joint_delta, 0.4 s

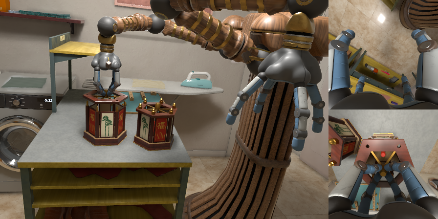R joints 6 102 -99 75 104 -85 98, 717 122 220, -1 0 -100, 86 -51 0, 16, tips 0 -18 176, 18 0 176, 0 18 176, -18 0 177. L joints 10 110 75 126 -115 -90 -49, 202 656 340, 0 0 -100, 0 -100 0, 195, tips 0 110 179, 110 0 179, 0 -110 179, -110 0 179. Torso joints 328. Base. Camera 512 1218 544, -6 -94 -33, -99 2 10

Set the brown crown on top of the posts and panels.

R486493501491499497509485t500524483i466500476m499467476r535498474 L500500500501500500500500 B500500500
